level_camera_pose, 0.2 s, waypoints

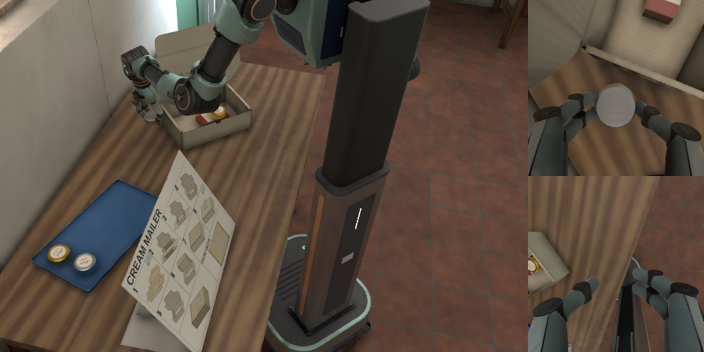R 224 951 1541, -13 99 -2, 98 14 11, 44, tips 0 -31 146, 12 30 146, -12 30 146. L -319 1072 1362, 7 99 14, 77 4 -64, 45, tips 0 32 145, 12 -31 146, -12 -29 146. Base. Camera 1944, 3 70 72, 100 -5 0
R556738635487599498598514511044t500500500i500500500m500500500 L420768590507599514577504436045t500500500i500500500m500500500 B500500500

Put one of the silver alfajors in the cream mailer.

R556738635487599498598514511045i500501500 L428759593505598518570509429030t500485496i500512497m500511497
